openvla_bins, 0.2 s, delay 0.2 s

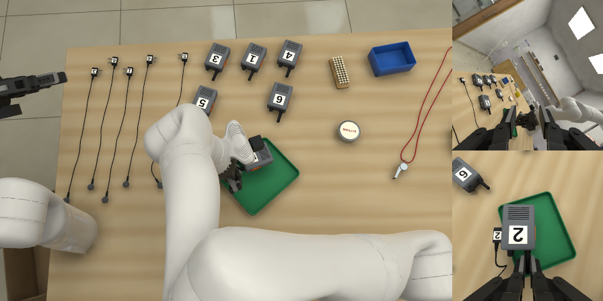R 17 44 885, 30 22 93, 37 87 -33, 7. L -346 -140 770, 98 -22 -2, 3 20 -98, 37. Camera 922, 0 -33 -95

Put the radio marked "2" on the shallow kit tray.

133 136 135 128 129 128 0 128 128 128 128 128 128 109
